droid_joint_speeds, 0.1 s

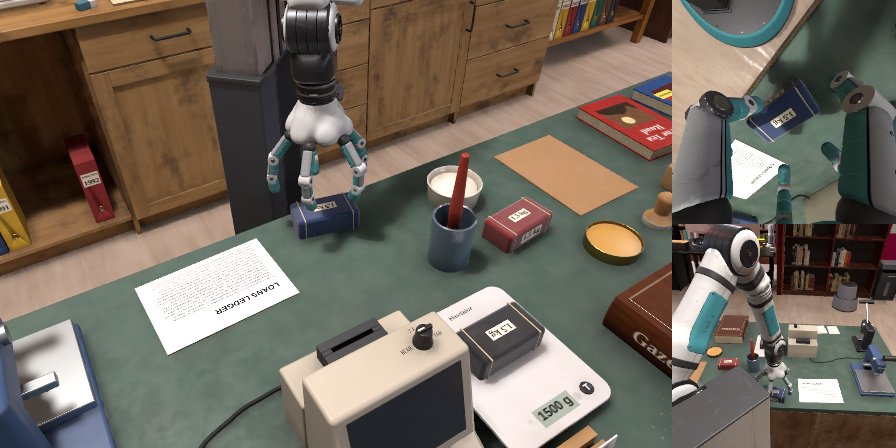R joints 77 37 124 9 14 -28, 170 -420 89, 6 -7 -100, 53 -84 9, 97, tips 0 -51 146, 76 -25 147, 34 48 146, -35 48 147, -76 -25 146. Torso joints 787. Camera 374 -1124 629, -19 73 -65, 97 24 -1

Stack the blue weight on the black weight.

[0.00, 0.05, -0.01, 0.02, -0.04, -0.02, 0.38, 0.000, 0.000, 0.000, 0.000, 0.000, 0.000, 0.000, 0.000, 0.000, 0.000, 0.000, 0.000, 0.000, 0.000, 0.000, 0.000]
